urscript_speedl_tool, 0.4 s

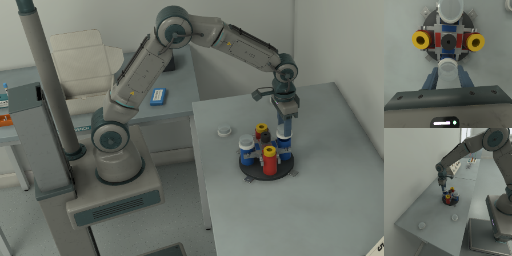R 188 993 1292, 0 100 1, -22 -1 98, 44. Base. Camera 1976, -7 60 80, 99 11 0

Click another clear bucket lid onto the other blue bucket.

speedl(in_tool([0.003, 0.002, 0.021, 0.01, 0.02, 0.00]), a=5)
rq_move(177)
set_base([0.000, 0.000, 0.000])
